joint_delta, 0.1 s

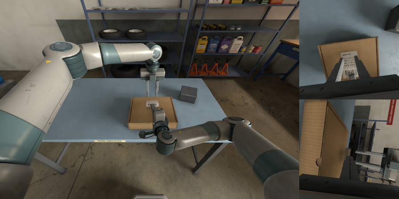R joints 58 25 -93 134 -21 -100 -4, 587 -19 120, 96 16 -22, 22 0 97, 0. L joints 100 9 -100 75 102 -84 66, 670 -15 144, 0 0 -100, 3 -100 0, 40. Torso joints 650. Base. Head 0 42. Camera 140 -1 581, 74 0 -67, 0 -100 0

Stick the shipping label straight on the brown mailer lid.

R488503491492484508506499 L491502497507492508505500 B500500500
